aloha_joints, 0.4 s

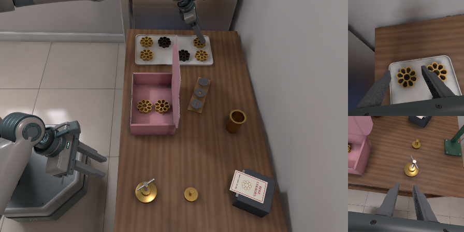R joints 81 67 -62 136 -107 94 65, 543 -332 191, 50 0 -86, -1 -100 0, 35. L joints 81 27 -70 38 -113 64 11, 934 382 69, 50 0 -87, 0 -100 0, 78. Torso joints 660. Base. Camera 695 -633 949, 8 53 -85, 100 -5 6
[1.414, 0.470, -1.215, 0.667, -1.971, 1.113, 0.184, 0.61, 1.408, 1.165, -1.088, 2.368, -1.871, 1.640, 1.134, 0.28, 0.660, 0.000, 0.000, 0.000]

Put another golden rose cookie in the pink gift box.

[1.371, 0.465, -1.218, 0.652, -1.975, 1.065, 0.179, 0.58, 1.407, 1.164, -1.088, 2.367, -1.871, 1.640, 1.134, 0.28, 0.660, 0.000, 0.000, 0.000]
